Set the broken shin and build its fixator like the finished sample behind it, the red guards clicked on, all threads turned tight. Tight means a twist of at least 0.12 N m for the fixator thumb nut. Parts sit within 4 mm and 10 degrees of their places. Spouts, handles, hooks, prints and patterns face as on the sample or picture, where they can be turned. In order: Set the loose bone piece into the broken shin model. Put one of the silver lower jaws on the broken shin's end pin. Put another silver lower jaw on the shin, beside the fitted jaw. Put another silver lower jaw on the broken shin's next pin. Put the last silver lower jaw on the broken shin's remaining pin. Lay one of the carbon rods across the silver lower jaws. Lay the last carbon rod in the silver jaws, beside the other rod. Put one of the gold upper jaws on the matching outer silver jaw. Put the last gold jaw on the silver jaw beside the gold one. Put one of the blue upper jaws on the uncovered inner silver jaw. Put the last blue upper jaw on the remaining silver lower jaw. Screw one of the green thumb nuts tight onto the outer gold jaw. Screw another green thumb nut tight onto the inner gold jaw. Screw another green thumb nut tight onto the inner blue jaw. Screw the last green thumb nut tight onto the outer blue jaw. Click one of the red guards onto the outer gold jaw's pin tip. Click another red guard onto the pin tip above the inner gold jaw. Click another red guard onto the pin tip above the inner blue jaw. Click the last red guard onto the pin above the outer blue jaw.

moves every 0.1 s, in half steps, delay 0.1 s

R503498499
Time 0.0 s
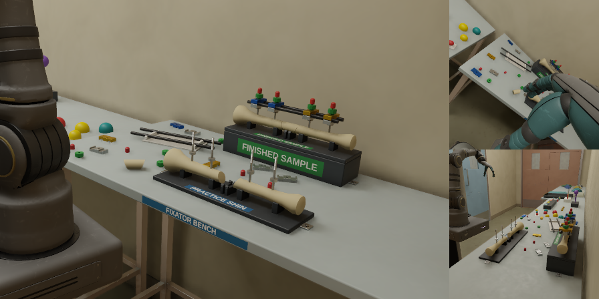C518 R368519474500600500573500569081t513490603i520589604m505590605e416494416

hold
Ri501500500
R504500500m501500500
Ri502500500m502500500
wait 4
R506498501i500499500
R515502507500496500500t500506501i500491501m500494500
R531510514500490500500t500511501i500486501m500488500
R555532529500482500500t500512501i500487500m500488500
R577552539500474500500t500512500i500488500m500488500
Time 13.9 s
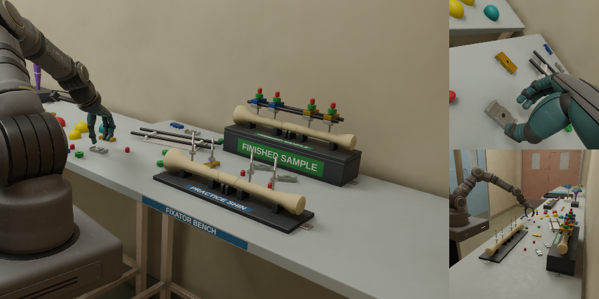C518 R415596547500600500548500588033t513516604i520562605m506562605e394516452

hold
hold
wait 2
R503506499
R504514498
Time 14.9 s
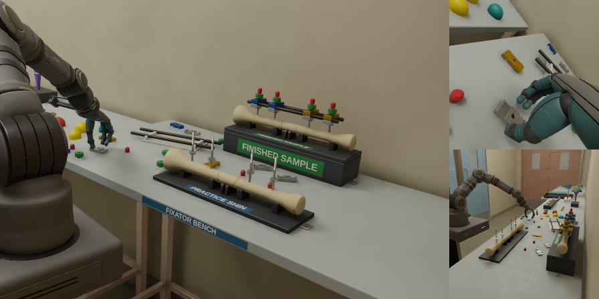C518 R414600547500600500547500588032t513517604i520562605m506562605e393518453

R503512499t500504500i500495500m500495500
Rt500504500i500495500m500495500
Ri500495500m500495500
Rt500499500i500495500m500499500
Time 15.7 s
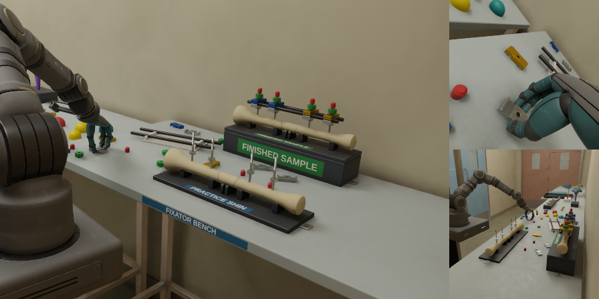C518 R414603547500600500547500588020t513522604i520554605m506554605e393520454

R503482499i499495499
R507464497500502500500
R521440485500508500500m500495498
R542422469500518500500
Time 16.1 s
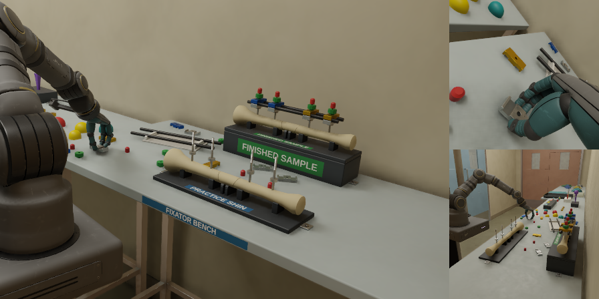C518 R414601547500600500548500588018t513523604i520554605m505554605e393518453

R565418450499528502500
R580424441500534500500e501464456
R591436434498538499500e499470460
R595444431498542499500e498476464
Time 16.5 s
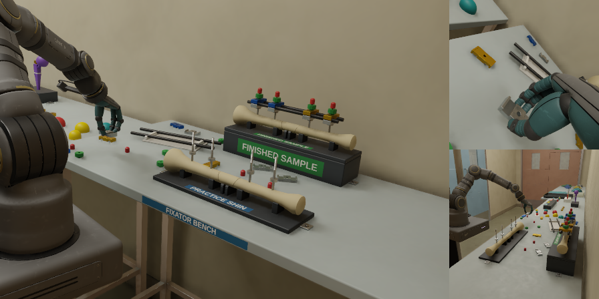C518 R424587540499600500560500580018t513523604i520554605m505554605e395511446

R597452428500544500500e503480469
R600456427500544500500
R601460426498544499500
R601462426498544499500
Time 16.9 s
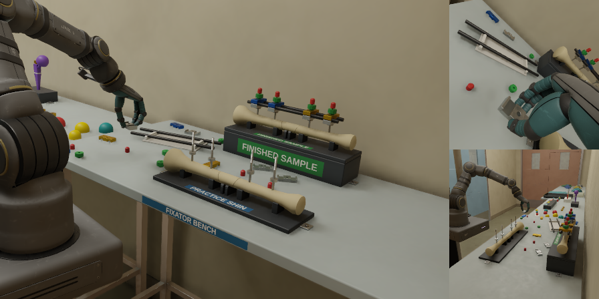C518 R442578527500600501579500562018t513523604i520554605m505554605e395507439

R601466426498544499500
R603466427500544500500
R604470425500544500500
R602472424500544500500
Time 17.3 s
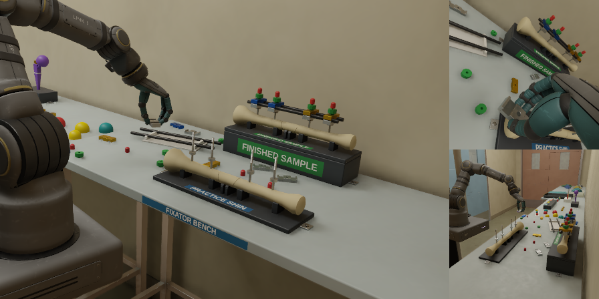C518 R460571514500600500593500538018t513523604i520554605m505554605e397505437

R602474424498544499500
R601476426498544499500
R603478427498544499500
R603480427500544500500
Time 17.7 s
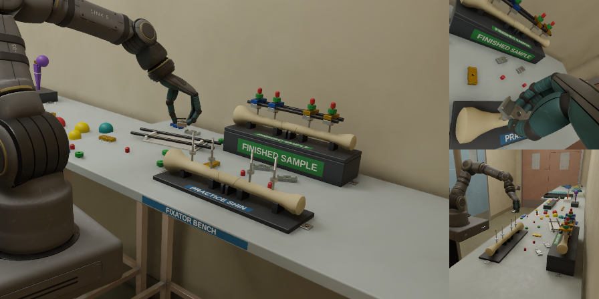C518 R479566501500600500599500511018t513523604i520554605m505554605e400504439

R604482425500544500500
R602486424500544500500
R601490426498544499500
R601492426498544499500
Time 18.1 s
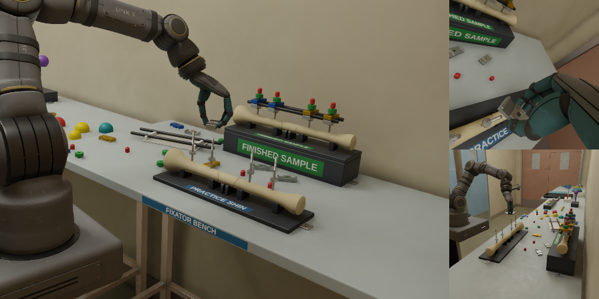C518 R497563487499600500598501482018t513523604i520554605m505554605e407505445

R601496426498544499500
R601502426501544498500t500509498
R597512428501542498500
R591522431501538498500
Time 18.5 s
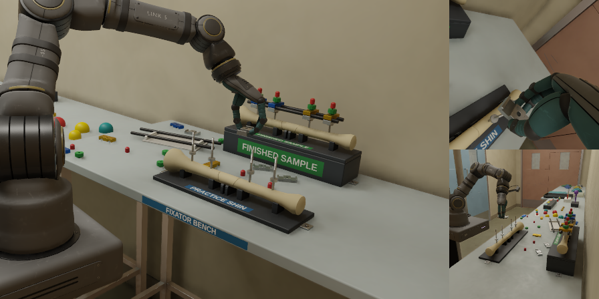C518 R516562474499600500590500456018t513523604i520554605m505554605e419509453

R568530450500528500500
R542532469500518500500
R517522487
hold
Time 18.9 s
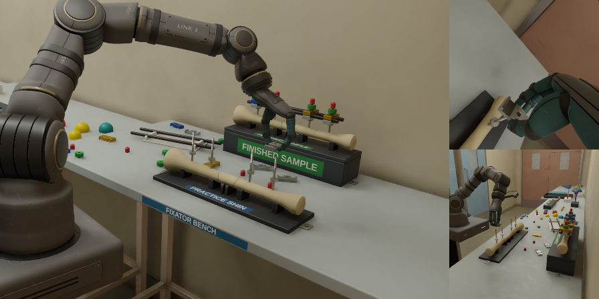C518 R529567465499600500579501439018t513523604i520554605m505554605e431514458

hold
hold
R501504498
R501510498
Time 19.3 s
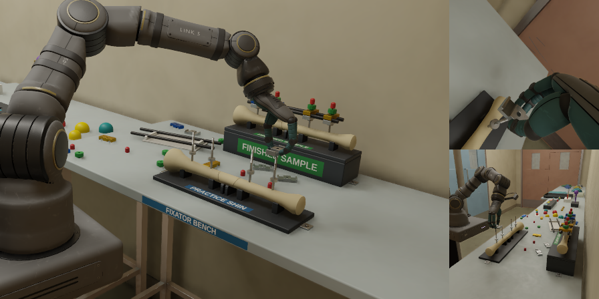C518 R530569464500600500579500438018t513523604i520554605m505554605e432515459

R501516498
R501522498
R501532498
R501542498
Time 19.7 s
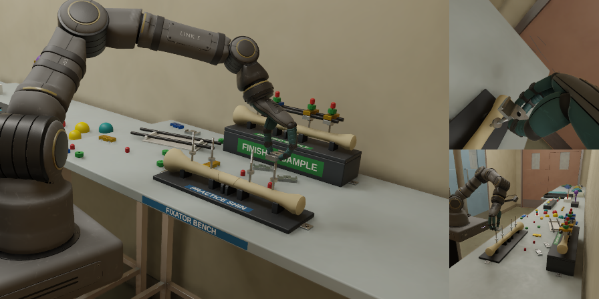C518 R530572464500600500579500438018t513523604i520554605m505554605e432515459

R501548498
R501548498
R500538500
R500526500
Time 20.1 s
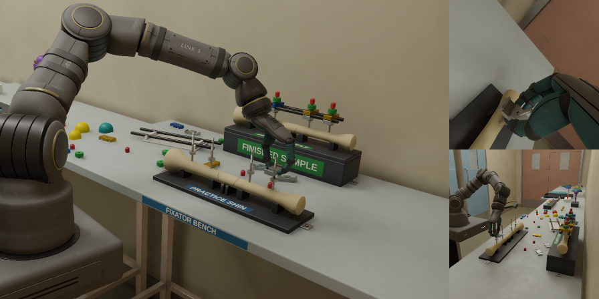C518 R530580464500600500579500438018t513523604i520554605m505554605e432517461

hold
hold
hold
R501500498t500507499i500496499m500496499
R501502498t500502500i500499500m500499500
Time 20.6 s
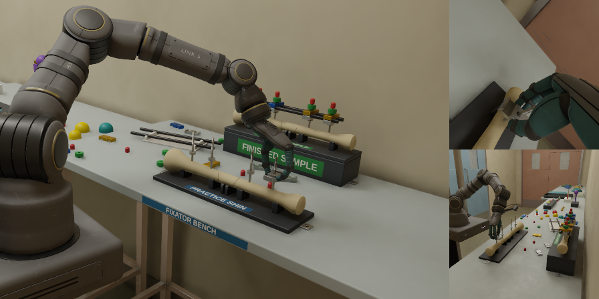C518 R530583464500600500579500438018t513523604i520554605m505554605e433518462

Rt500499500i500501500m500501500
Ri500502500m500501500
R500500500t500498500i500502500m500502500
R500496500t500498500i500503500m500503500
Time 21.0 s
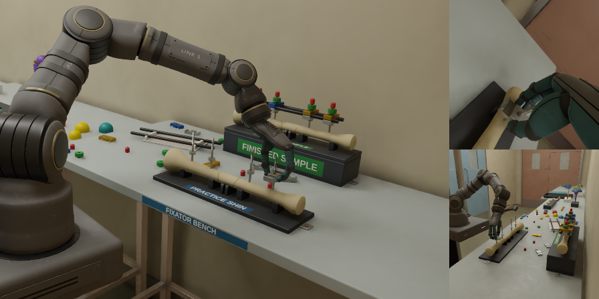C518 R530583464500600500579500438021t512521604i520556605m505555605e433518462

R500482500t500496500i500504500m500504500
R503462499t500498500i500504500m500504500e495494497
R503432499
R501412498t500499500
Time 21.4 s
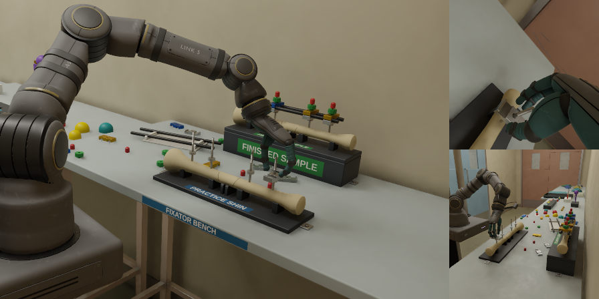C518 R530579464500600500579500438029t512519604i520560605m505560605e432518462

R501416498
R501438498
R501466498
hold
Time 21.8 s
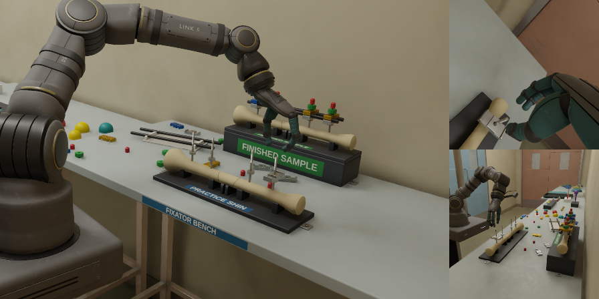C518 R530565464500600500579500438030t512518604i520561605m505560605e432514459

hold
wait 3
R502502501
hold
hold
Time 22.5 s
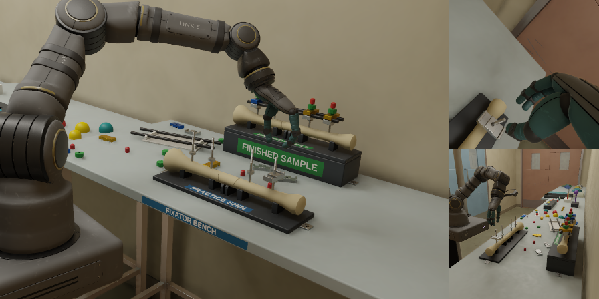C518 R530564464500600500579500438030t512518604i520561605m505560605e432514458

R501500498
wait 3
B501503501
B504510503
B508521506
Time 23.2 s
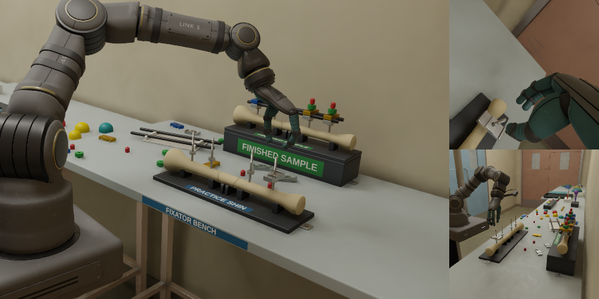C518 R530564464500600500579500438030t512518604i520561605m505560605e431514459

B512532509
B516542512
B519551514
B521557516
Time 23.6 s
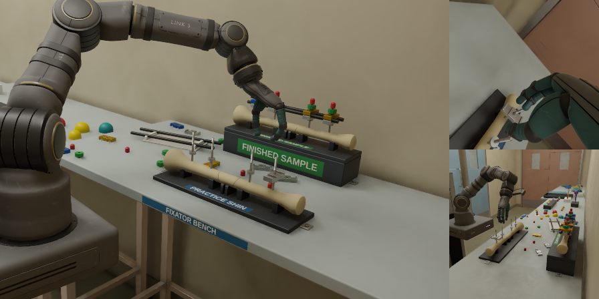C518 R523564479500600500580501440030t512518604i520561605m505560605e425514471

B522562517
B523564518
B523564518
B522561518
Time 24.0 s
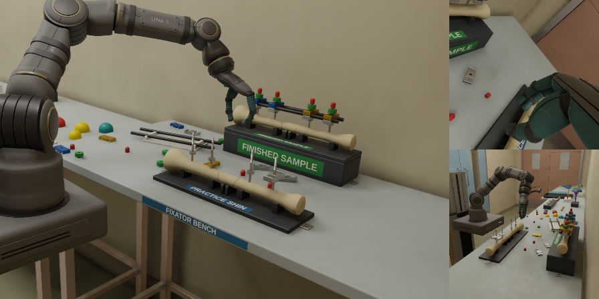C518 R508564509500600500583500444030t512518604i520561605m505560605e411514496

B521557516
B519550514
B516542512
B512532509
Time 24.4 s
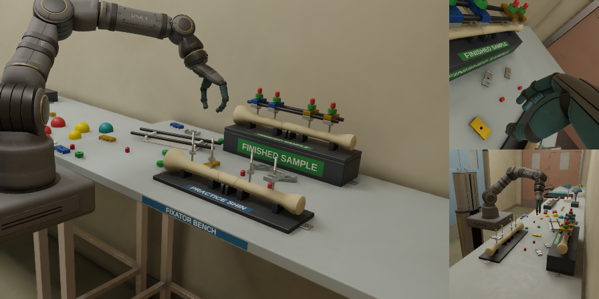C518 R492564537500600500586500448030t512518604i520561605m505560605e396514520

B508522506
B504510503
hold
hold
